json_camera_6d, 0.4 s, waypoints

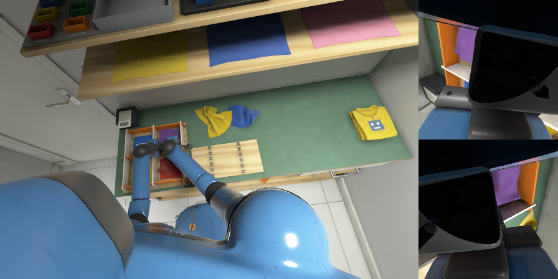R -194 21 1108, -5 -8 100, -14 -99 -9, 15. L -279 34 1113, 15 -11 98, 14 99 9, 15. Base. Camera 1044, -11 -38 -92
{"right": {"position": [-0.194, 0.021, 1.108], "rotation": [-0.989, 0.144, -0.041, -0.140, -0.986, -0.088], "gripper": 0.015}, "left": {"position": [-0.279, 0.034, 1.113], "rotation": [0.978, -0.128, -0.163, 0.144, 0.986, 0.089], "gripper": 0.015}, "base": [0.000, 0.000, 0.000]}

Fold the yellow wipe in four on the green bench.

{"right": {"position": [-0.196, 0.019, 1.054], "rotation": [-0.989, 0.143, -0.041, -0.140, -0.988, -0.071], "gripper": 0.020}, "left": {"position": [-0.284, 0.031, 1.059], "rotation": [0.978, -0.131, -0.164, 0.143, 0.988, 0.064], "gripper": 0.020}, "base": [0.000, 0.000, 0.000]}
